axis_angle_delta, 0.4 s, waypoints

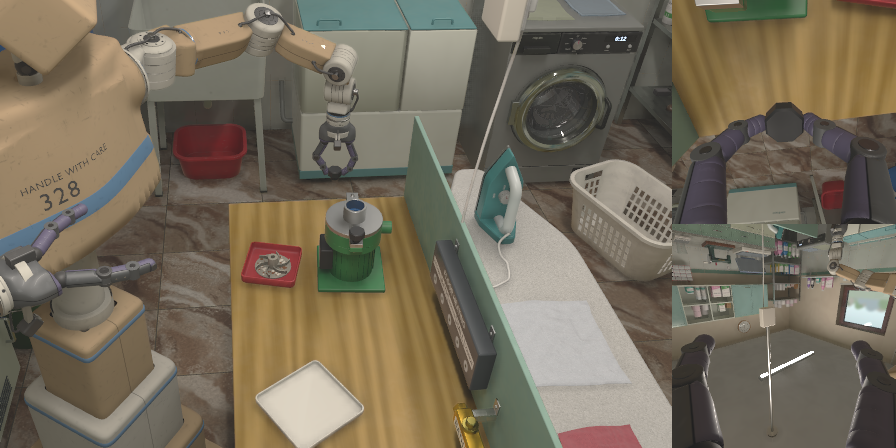R 364 -210 619, 23 97 -7, -97 24 4, 126, tips 0 -74 146, 0 74 147. L 261 657 177, 0 -1 -100, -87 -50 0, 29, tips 0 23 145, 0 -22 146. Base. Camera 926 -704 1226, -34 70 -63, 88 47 5

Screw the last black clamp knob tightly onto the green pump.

right position: 0.0 0.0 0.0; rotation: 0.52 -0.83 0.20 0.1
left position: 6.1 -3.5 4.5; rotation: 0.01 0.02 1.00 23.5; gripper: 1.4; thumb: 0.0 -1.9 -0.7; index: 0.0 2.7 -1.1
